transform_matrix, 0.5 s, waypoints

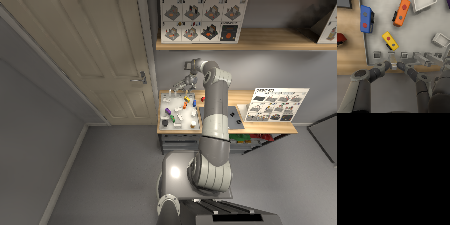R 788 -29 97, 0 14 -99, -1 99 14, 17, tips 0 -22 176, 30 124 157, 0 19 178, -30 123 158. Base. Camera 10 156 896, 55 -1 -84, -1 -100 0
matrix: -1.000 -0.006 -0.004 0.788 -0.006 0.990 0.141 -0.029 0.003 0.141 -0.990 0.097; gripper: 0.017; thumb: 0.000 -0.022 0.176; index: 0.030 0.124 0.157; middle: 0.000 0.019 0.178; ring: -0.030 0.123 0.158
base: 0.000 0.000 0.000

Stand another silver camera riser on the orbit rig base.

gripper: 0.000; thumb: 0.000 0.000 0.166; index: 0.030 0.112 0.167; middle: 0.000 -0.014 0.162; ring: -0.030 0.112 0.167
